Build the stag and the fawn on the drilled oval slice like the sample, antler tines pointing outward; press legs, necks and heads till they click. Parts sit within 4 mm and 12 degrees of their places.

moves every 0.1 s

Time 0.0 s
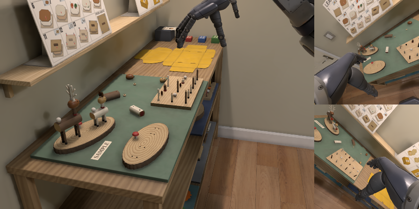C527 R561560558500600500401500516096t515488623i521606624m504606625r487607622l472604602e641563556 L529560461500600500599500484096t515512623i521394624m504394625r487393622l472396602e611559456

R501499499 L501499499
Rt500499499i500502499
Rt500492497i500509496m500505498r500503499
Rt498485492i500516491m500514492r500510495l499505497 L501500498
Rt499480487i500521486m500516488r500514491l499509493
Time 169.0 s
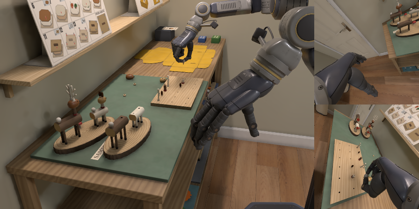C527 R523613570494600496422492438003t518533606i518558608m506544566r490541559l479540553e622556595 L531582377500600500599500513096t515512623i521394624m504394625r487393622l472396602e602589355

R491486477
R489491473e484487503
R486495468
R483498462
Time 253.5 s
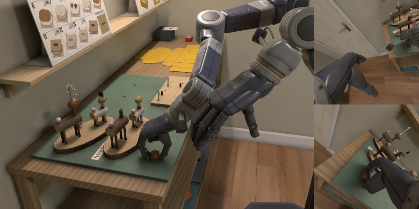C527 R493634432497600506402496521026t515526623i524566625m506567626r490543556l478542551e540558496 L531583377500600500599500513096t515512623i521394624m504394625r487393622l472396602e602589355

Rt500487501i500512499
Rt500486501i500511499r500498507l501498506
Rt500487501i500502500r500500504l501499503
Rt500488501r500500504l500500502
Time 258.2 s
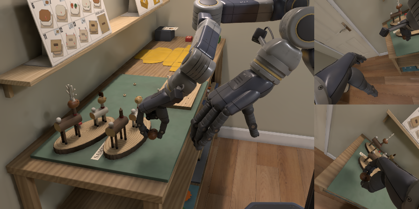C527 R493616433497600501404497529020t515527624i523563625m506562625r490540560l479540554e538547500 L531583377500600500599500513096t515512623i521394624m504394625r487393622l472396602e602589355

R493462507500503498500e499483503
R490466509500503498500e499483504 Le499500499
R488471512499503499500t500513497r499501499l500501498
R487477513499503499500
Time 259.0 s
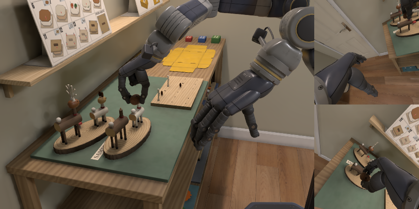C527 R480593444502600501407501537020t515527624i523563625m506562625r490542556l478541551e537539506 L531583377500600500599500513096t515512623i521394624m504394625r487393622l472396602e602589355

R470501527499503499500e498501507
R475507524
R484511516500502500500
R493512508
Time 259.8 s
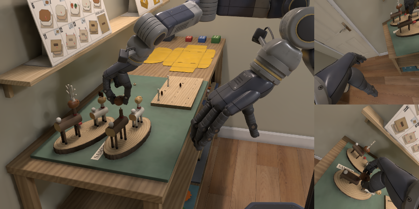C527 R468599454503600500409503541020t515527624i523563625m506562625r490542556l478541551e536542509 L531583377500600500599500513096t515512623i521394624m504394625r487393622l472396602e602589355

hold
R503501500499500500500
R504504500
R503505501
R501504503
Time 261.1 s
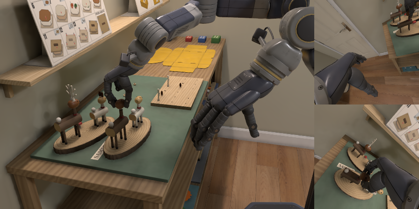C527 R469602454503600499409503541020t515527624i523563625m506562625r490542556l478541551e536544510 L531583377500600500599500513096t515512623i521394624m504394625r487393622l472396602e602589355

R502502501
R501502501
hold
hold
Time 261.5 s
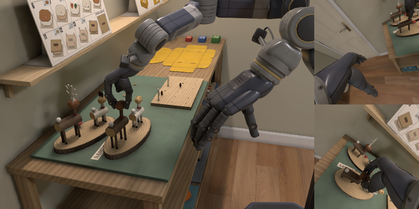C527 R469603454503600499409503541020t515527624i523563625m506562625r490542556l478541551e536544510 L531583377500600500599500513096t515512623i521394624m504394625r487393622l472396602e602589355

hold
Rt501506499i500497499m500497499
Rt501500500i500499500m500499500
Rt500499500i500502500m500502500
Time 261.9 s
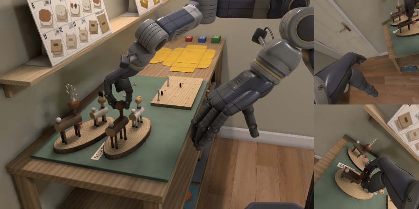C527 R469603454503600499409503541022t515526625i524563625m507562626r490542556l478541551e536544510 L531583377500600500599500513096t515512623i521394624m504394625r487393622l472396602e602589355

Rt500498500i500503500m500503500
Rt500497500i500504500m500504500
Rt500493500i500508500m500509500r500499502l500499501
Rt500496500r500497503l501497503
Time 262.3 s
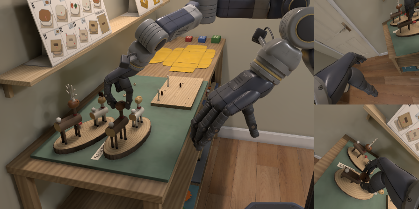C527 R469603454503600499409503541031t515522625i524568626m507567626r490542556l478541551e536544510 L531583377500600500599500513096t515512623i521394624m504394625r487393622l472396602e602589355

Rr500499506l500498505
hold
Rr500500504l500500502
Rt500501500r500500502l501500502
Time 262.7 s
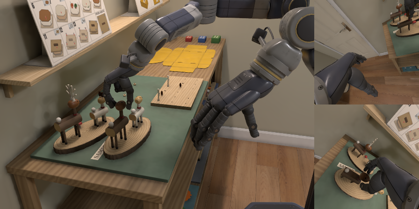C527 R469603454503600499409503541038t515520625i524573625m507573626r490540563l478539556e536544510 L531583377500600500599500513096t515512623i521394624m504394625r487393622l472396602e602589355

Rr500500502
R501496501r500500502l501500502
R501491501r500500502l500500502
R502487501r500500502
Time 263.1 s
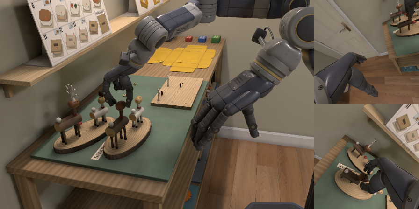C527 R469601454503600499409503541037t515521625i524573625m507573626r490540565l479539558e536543510 L531583377500600500599500513096t515512623i521394624m504394625r487393622l472396602e602589355

R502486502l500500502
R501488502
hold
hold
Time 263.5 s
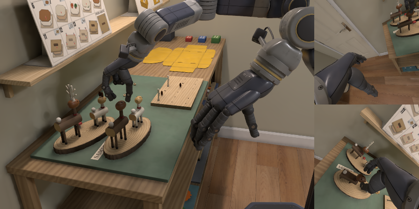C527 R469597454503600499409503541037t515521625i524573625m507573626r490540566l479539560e536541510 L531583377500600500599500513096t515512623i521394624m504394625r487393622l472396602e602589355

hold
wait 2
Rt515507500i501511500m500505501r500500501
Rt540526492i502533496m500526503r499500517l500500504
Rt551546477i502552486m499551497r496527548l496508530
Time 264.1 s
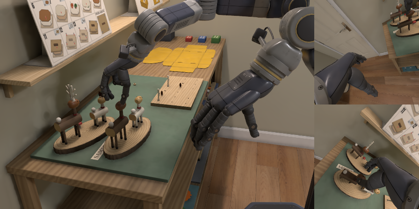C527 R469597454503600499409503541042t543535623i525594625m507589629r490539576l479539563e536542510 L531583377500600500599500513096t515512623i521394624m504394625r487393622l472396602e602589355

Rt537560461i502555474m498564482r493579546l487543544
Rt503562454i501538476m498552476r493598516l479577524
Rt486542469i500517485m498524485l482571499
Rt489518486i500507493m499510491l495540485
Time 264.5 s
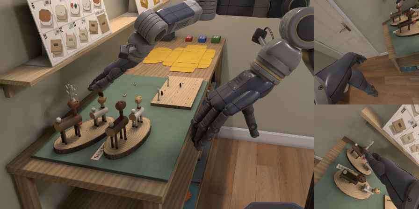C527 R469597454503600499409503541027t560602574i526641599m504648608r482636606l459613595e536542510 L531583377500600500599500513096t515512623i521394624m504394625r487393622l472396602e602589355

Rt492504500m500506494r500510491l501512491
R501498500t497501500r500507493l502507493
R500493500500500501500m500503497
R498488500501500503500
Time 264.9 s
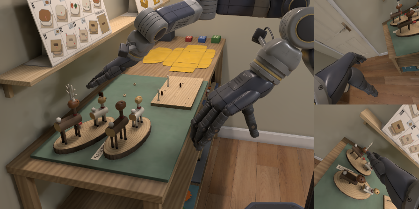C527 R468595454502600499409502541030t556604574i527644597m504654602r482644598l460622586e536541510 L531583377500600500599500513096t515512623i521394624m504394625r487393622l472396602e602589355

R493491499503500507500r500501499e502495492
R489497497504499511500e502496489
R490506496505499513500e502504490
R494514498505499514500e500510493
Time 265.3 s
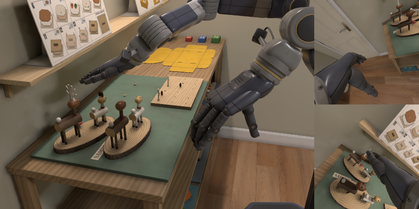C527 R463595453488599505409487540030t556604574i527644597m504654602r482644598l460623585e537540506 L531583377500600500599500513096t515512623i521394624m504394625r487393622l472396602e602589355

R498518499506499514500e501510494
R500519500506498515500
R501521499505498515500
R502523500505499514500
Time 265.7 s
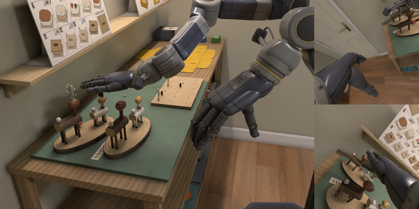C527 R462605453464592515415461535030t556604574i527644597m504654602r482644598l460623585e537545504 L531583377500600500599500513096t515512623i521394624m504394625r487393622l472396602e602589355

R502526500504499511500
R501527500502499507500
R501522501
R501516502e502509492
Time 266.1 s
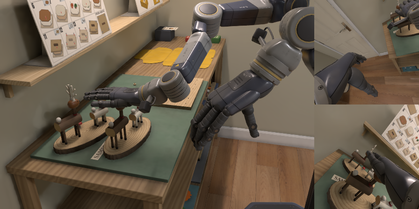C527 R461615453456588517418453533030t556604574i527644597m504654602r482644598l460623585e538553501 L531583377500600500599500513096t515512623i521394624m504394625r487393622l472396602e602589355

R501512501
R502511501
R501510501
R501510501
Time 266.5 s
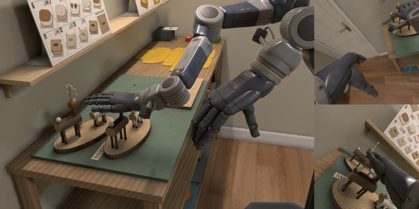C527 R461619452456588517418453533030t556604574i527644597m504654602r482644598l460623585e539555499 L531582377500600500599500513096t515512623i521394624m504394625r487393622l472396602e602589355

R502514501
R502518501
R502521501
R503524501
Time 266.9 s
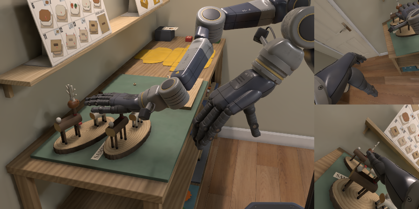C527 R461619453456588518419452533030t556604574i527644597m504654602r482644598l460623585e539557499 L531582377500600500599500513096t515512623i521394624m504394625r487393622l472396602e602589355

R504525501
hold
hold
R502517501
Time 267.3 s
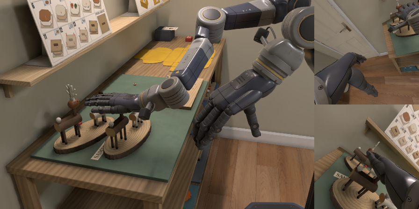C527 R461619453457588518418453533030t556604574i527644597m504654602r482644598l460623585e539557499 L532582377500600500599500513096t515512623i521394624m504394625r487393622l472396602e602589355

R503510501
R502505501
R502499502
R503490503e498491503
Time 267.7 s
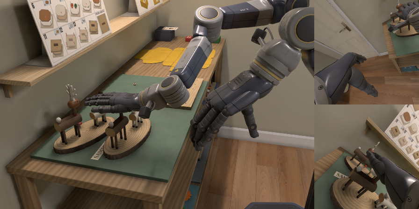C527 R461619453457589517417454533030t556604574i527644597m504654602r482644598l460623585e539556500 L530583377500600500599500513096t515512623i521394624m504394625r487393622l472396602e601589355

R503481505500501502500e497486503
R505476511500502501500
R509479519500504500500
R511485528500506501500
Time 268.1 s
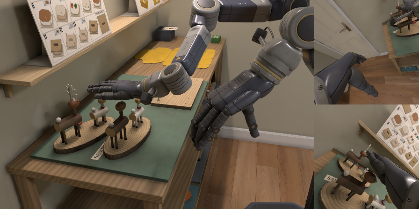C527 R463611457457588519419453536030t556604574i527644597m504654602r482644598l460623585e537549505 L531583377500600500599500513096t515512623i521394624m504394625r487393622l472396602e602589355

R514492534500506500500e494488525
R517497540500507500500e496490528
R517500541500508500500e497496527
R514508533500506500500e498502520
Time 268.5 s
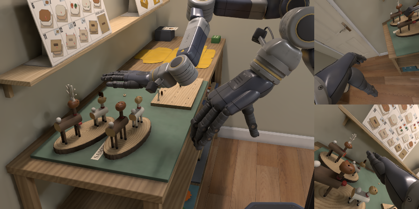C527 R471609475459588523424453545030t556604574i527644597m504654602r482644598l460623585e535545518 L531583377500600500599500513096t515512623i521394624m504394625r487393622l472396602e602589355

R510516523500504500500e499506510
R505526512
R502532504
R501528500
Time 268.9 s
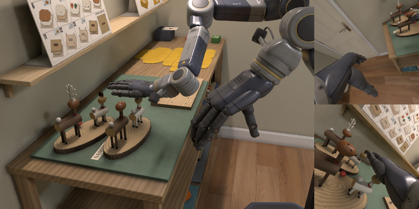C527 R473621479460588524425453547030t556604574i527644597m504654602r482644598l460623585e535550520 L531583377500600500599500513096t515512623i521394624m504394625r487393622l472396602e602589355

R501521501
R501514501500500500500
R501511501
R501510500e501505494
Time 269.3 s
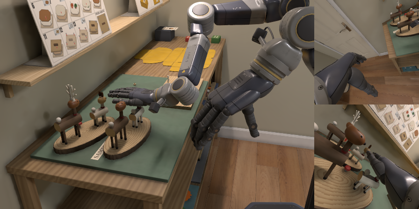C527 R473627479459588525425452547030t556604574i527644597m504654602r482644598l460623585e536556519 L531582377500600500599500513096t515512623i521394624m504394625r487393622l472396602e602589355

R502511501
R502514501
R502517501
R502521501
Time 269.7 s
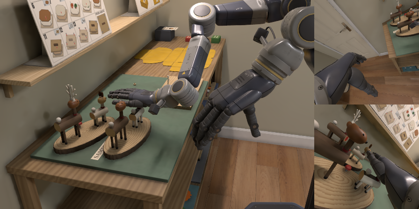C527 R472628479459588525426452547030t556604574i527644597m504654602r482644598l460623585e536557517 L531582377500600500599500513096t515512623i521394624m504394625r487393622l472396602e602589355

R503524501
hold
R504524500
hold
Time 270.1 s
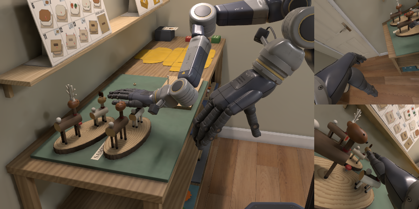C527 R472628479460588525425453547030t556604574i527644597m504654602r482644598l460623585e536557517 L532582377500600500599500513096t515512623i521394624m504394625r487393622l472396602e602589355

R503524501
R503523501
R503517501
R503510501
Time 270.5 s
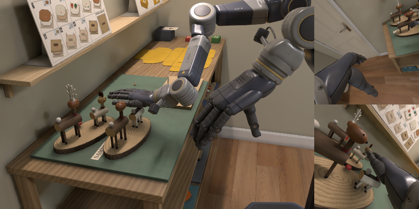C527 R473628479461589525425454547030t556604574i527644597m504654602r482644598l460623585e536557518 L532582377500600500599500513096t515512623i521394624m504394625r487393622l472396602e602589355

R502505501
R502499501e500496499
R502491502e499491500
R502482502499500500500
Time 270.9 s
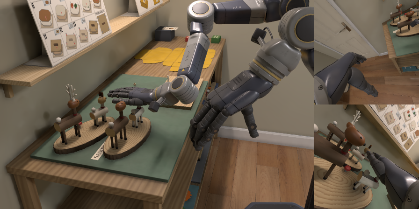C527 R473627479461589524425454547030t556604574i527644597m504654602r482644598l460623585e536555519 L530583377500600500599500513096t515512623i521394624m504394625r487393622l472396602e601589355

R503477506497501495500
R504479510494501490500
R505484514492500488500
R506489516492500487500
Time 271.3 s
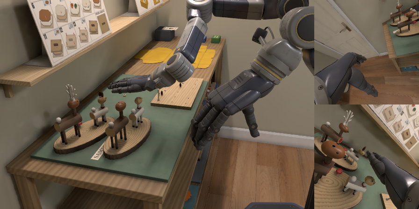C527 R475618483473595517420468550030t556604574i527644597m504654602r482644598l460623585e535548528 L531582377500600500599500513096t515512623i521394624m504394625r487393622l472396602e602589355

R507494517492500486500e503490529
R508498517492500486500e505492528 Le501500501
R508500517492500488500e505498524
R507502515493500490500e506500523
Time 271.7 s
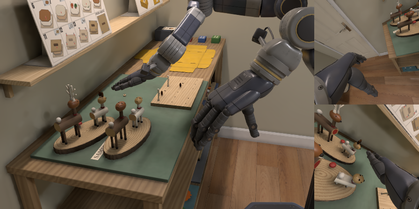C527 R478617489492600505416491553030t556604574i527644597m504654602r482644598l460623585e538545541 L531583377500600500599500513096t515512623i521394624m504394625r487393622l472396602e602589355

R505505511495500493500
R503507507498500496500
R502505503499500498500
hold
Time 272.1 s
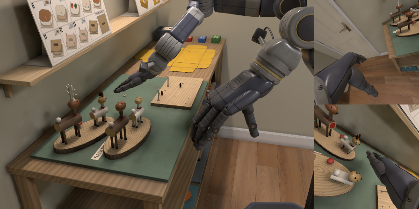C527 R480620492500600500415500553030t556604574i527644597m504654602r482644598l460623585e539546545 L531583377500600500599500513096t515512623i521394624m504394625r487393622l472396602e602589355

hold
Ri500499500
Rt510492505i498495506m500495505r500499501
Rt523467521i494484515m499455524r501481515l500492507
Rt514437538i491472522m500409510r504428519l506458519
Rt480414545i491469520m502402472r507402486l515425501
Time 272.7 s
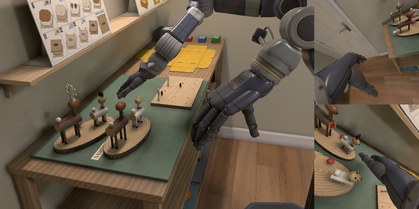C527 R480620492500600500415500553027t576575593i521629611m503607626r483619615l462610596e539546545 L531583377500600500599500513096t515512623i521394624m504394625r487393622l472396602e602589355

Rt441414530i494477512m503437450r506422456l517429472
Rt445443513m502479461r504466450l506458461
Rt464466499l505489471
Rt483483495m500499496l504500488
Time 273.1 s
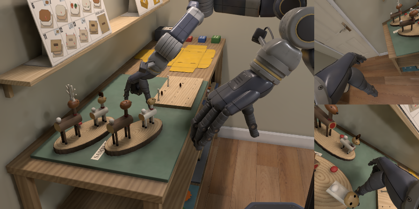C527 R480620492500600500415500553068t520492625i515606623m506544576r490541568l477539565e539546545 L531583377500600500599500513096t515512623i521394624m504394625r487393622l472396602e602589355

Rt494494498l502500495
Rt498500500
Rt501502501l501500499
hold
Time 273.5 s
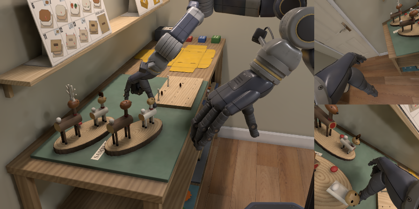C527 R480620492500600500415500553073t514487623i515606623m506543575r490540566l479539560e539546545 L531583377500600500599500513096t515512623i521394624m504394625r487393622l472396602e602589355

Rt501501500
hold
R501498501t501507502i500487502
R501492501t501515502i500481497
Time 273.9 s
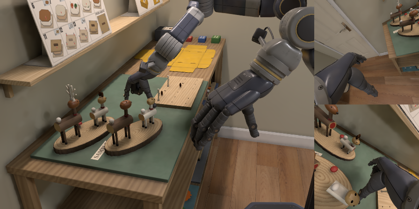C527 R480620492500600500415500553072t514488623i515606623m506543575r490540566l479539560e539546545 L531583377500600500599500513096t515512623i521394624m504394625r487393622l472396602e602589355

R501487502500499500500t500515501i500483495
R502484505500498500500t500510500i500486485
R504485508500497500500i501488486
R506489512500495501500t500500497i501490490
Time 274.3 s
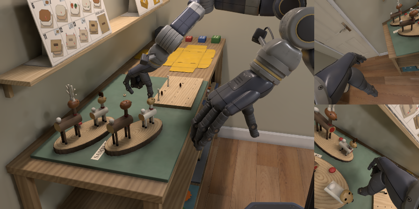C527 R481613494500600500414500551042t515504625i515579611m506543575r490540566l479539560e540543548 L531583377500600500599500513096t515512623i521394624m504394625r487393622l472396602e602589355

R507493515500494501500t501505493i502490496e508490518
R508496516500493500500t501511485i502489500
R508498516501493500500t500511484i501488500
R508499516500493501500t500510488i500495500
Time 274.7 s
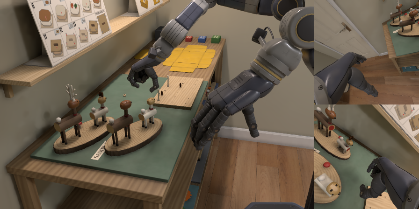C527 R484611500499600501409499542025t516514612i518566608m506543575r490540566l479539560e544539557 L531583377500600500599500513096t515512623i521394624m504394625r487393622l472396602e602589355

R508500517500492501500t500509495i500496500
R508500517500492501500t501510499
R508499517500492501500t501511500
R508499517500492501500t501509500e514494518
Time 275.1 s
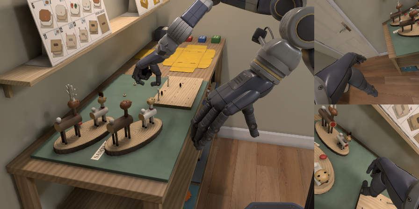C527 R487611507497600500405497530012t517526607i518562608m506543574r490540566l479539560e550539566 L531583377500600500599500513096t515512623i521394624m504394625r487393622l472396602e602589355

R508500517500492501500t500499499i500497499m500500499r500500499l500500499
R508500516500492500500t501500499i500499499m500501500r500499500
R507499516500492500500t501501500r500499500
R507499517500492501500i500501500r500500501
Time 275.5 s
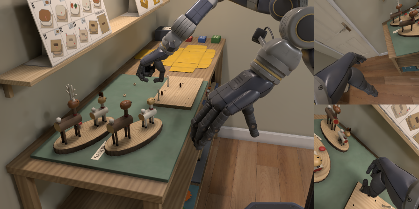C527 R490611515497600500402497518009t518529606i518561608m506544574r490540566l479539559e558537574 L531583377500600500599500513096t515512623i521394624m504394625r487393622l472396602e602589355

R508500517500491501500t500501500i500499500r500501500
R508500517500491501500t500502499i501497499m500500499r500501499
R508501516500492501500t500500499i500499500m500499500r500501500e517495513
R508502516500492501500t500501500i500501500
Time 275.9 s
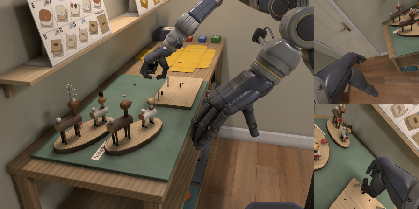C527 R493612522495600500400495505006t518531606i519560607m506544574r490540566l479539559e566535581 L531582377500600500599500513096t515512623i521394624m504394625r487393622l472396602e602589355

R508503516500492501500t500501501l500500501
R508505515500492501500
R507507514500492501500t500501500r500499500
R507508514500493501500
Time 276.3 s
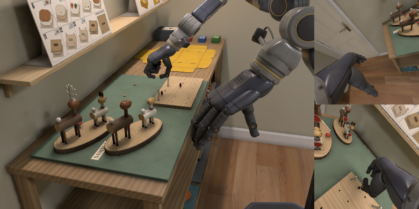C527 R496614528494600500400494494006t518532607i518562608m506543574r490541566l478539560e574535586 L531583377500600500599500513096t515512623i521394624m504394625r487393622l472396602e602589355

R506510513500493500500
R505513510500493500500
R504514509500494501500e505503503
R504515507499494501500
